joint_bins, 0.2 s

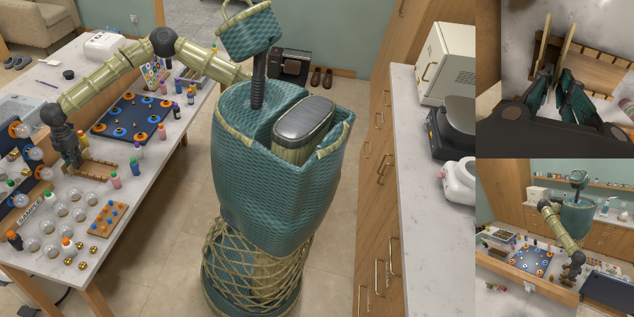R joints 115 -18 65 72 124 69 -33, 637 414 53, 1 0 -100, -93 -37 -1, 16. Torso joints 558. Base. Camera -458 755 1015, 43 -57 -70, -78 -63 2

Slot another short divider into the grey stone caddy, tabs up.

128 127 128 127 128 130 128 0 128 128 128 128
